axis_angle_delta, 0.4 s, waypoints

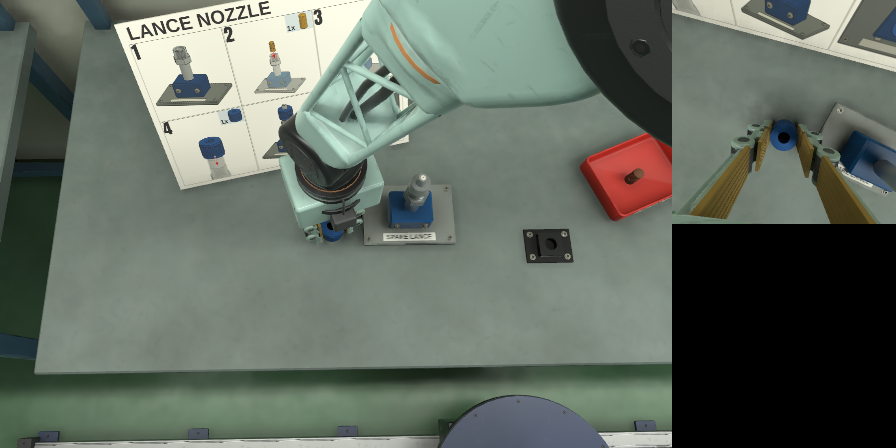R 540 471 29, 0 0 -100, 30 -95 0, 40. Camera 276 473 894, 30 -1 -96, -3 -100 0

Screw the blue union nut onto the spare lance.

position: 0.0 0.0 2.5; rotation: 0.71 -0.70 -0.07 0.1; gripper: 3.0
